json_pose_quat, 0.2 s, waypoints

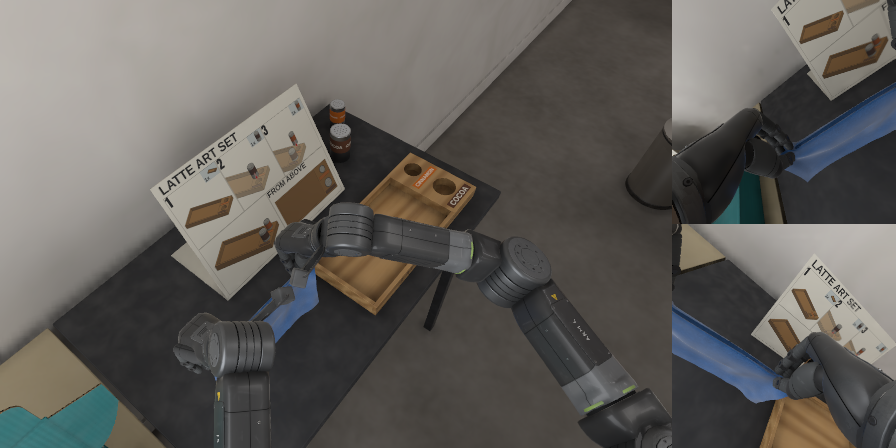R 696 -198 175, 0 0 -100, 100 -2 0, 3, tips 15 35 125, 21 53 126, 4 53 126, -12 47 121, -27 49 110. L 701 8 172, 0 -1 -100, -100 3 0, 1, tips 17 -36 124, 21 -53 126, 4 -51 125, -12 -47 122, -28 -49 110. Base. Camera 354 168 959, 35 -50 -79, -81 -58 1
{"right": {"position": [0.696, -0.198, 0.175], "rotation": [0.003, 0.714, 0.700, -0.001], "gripper": 0.003, "thumb": [0.015, 0.035, 0.125], "index": [0.021, 0.053, 0.126], "middle": [0.004, 0.053, 0.126], "ring": [-0.012, 0.047, 0.121], "little": [-0.027, 0.049, 0.110]}, "left": {"position": [0.701, 0.008, 0.172], "rotation": [0.001, 0.698, -0.716, 0.003], "gripper": 0.001, "thumb": [0.017, -0.036, 0.124], "index": [0.021, -0.053, 0.126], "middle": [0.004, -0.051, 0.125], "ring": [-0.012, -0.047, 0.122], "little": [-0.028, -0.049, 0.110]}, "base": [0.000, 0.000, 0.000]}

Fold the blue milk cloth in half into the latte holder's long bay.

{"right": {"position": [0.697, -0.202, 0.173], "rotation": [0.002, 0.715, 0.699, -0.001], "gripper": 0.000, "thumb": [0.016, 0.052, 0.120], "index": [0.020, 0.045, 0.123], "middle": [0.004, 0.049, 0.124], "little": [-0.027, 0.050, 0.110]}, "left": {"position": [0.702, 0.006, 0.170], "rotation": [0.000, 0.698, -0.716, 0.001], "gripper": 0.000, "thumb": [0.016, -0.046, 0.121], "index": [0.021, -0.047, 0.124], "middle": [0.004, -0.047, 0.124]}, "base": [0.009, -0.041, -0.007]}
